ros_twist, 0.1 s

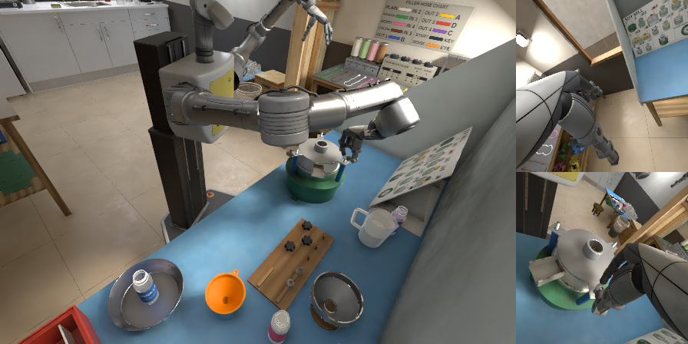R 621 -93 983, 0 0 -100, -58 82 0, 5, tips 17 36 122, 18 66 124, 7 48 68, -11 47 60. L 385 555 1196, 0 0 -100, -100 0 0, 104, tips 9 10 133, 25 -112 135, 7 -113 135, -11 -113 131. Base. Camera 502 -834 1464, -19 74 -65, 95 30 7

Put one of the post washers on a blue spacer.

right_twist: {linear: {x: 0.000, y: 0.000, z: 0.000}, angular: {x: 0.00, y: 0.00, z: 0.00}}
right_gripper: {position: 0.000}
right_thumb: {thumb_x: 0.000, thumb_y: 0.000, thumb_z: 0.000}
right_index: {index_x: 0.000, index_y: 0.000, index_z: 0.000}
right_middle: {middle_x: 0.000, middle_y: 0.000, middle_z: 0.000}
right_ring: {ring_x: 0.000, ring_y: 0.000, ring_z: 0.000}
left_twist: {linear: {x: 0.000, y: 0.000, z: 0.000}, angular: {x: 0.00, y: 0.00, z: 0.00}}
left_gripper: {position: 0.104}
left_thumb: {thumb_x: 0.000, thumb_y: 0.000, thumb_z: 0.000}
left_index: {index_x: 0.000, index_y: 0.000, index_z: 0.000}
left_middle: {middle_x: 0.000, middle_y: 0.000, middle_z: 0.000}
left_ring: {ring_x: 0.000, ring_y: 0.000, ring_z: 0.000}
cmd_vel: {linear: {x: 0.000, y: 0.000}, angular: {z: 0.00}}
